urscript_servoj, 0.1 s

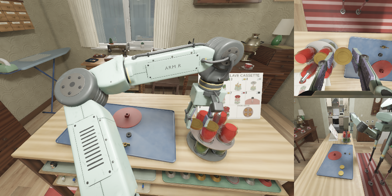R joints -41 116 65 114 -125 -101 -82, 564 -156 239, -1 1 -100, -1 100 1, 52. Torso joints 611. Base. Camera 244 6 558, 82 6 -57, 7 -100 0
servoj([-0.7166, 2.0248, 1.1274, 1.9826, -2.1752, -1.7626, -1.4367])
rq_move(145)
set_torso([0.611])
set_base([0.000, 0.000, 0.0000])

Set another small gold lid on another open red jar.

servoj([-0.5139, 2.0210, 1.1707, 1.8830, -2.1321, -1.7750, -1.5389])
rq_move(165)
set_base([0.000, 0.000, -0.0004])
